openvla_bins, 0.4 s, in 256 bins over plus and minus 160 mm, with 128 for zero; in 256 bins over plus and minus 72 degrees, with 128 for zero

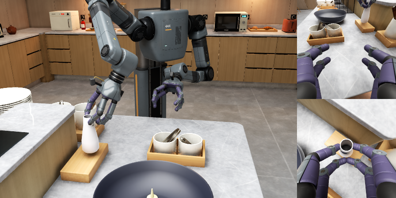R -216 83 1116, -48 87 12, -46 -37 81, 28, tips 22 -24 175, 22 24 175, -22 8 170, -22 -8 170. L 87 25 1444, -35 71 -61, -92 -13 37, 99, tips 22 59 176, 22 -59 176, -22 -59 176, -22 59 176. Camera 666, -2 -93 -36

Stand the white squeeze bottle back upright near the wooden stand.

116 142 130 128 135 131 23 128 128 128 128 128 128 128 128 128 128 128 128 128 128 128 128 128 128 168 128 128 128 128 128 128 128 128 128 128 128 128
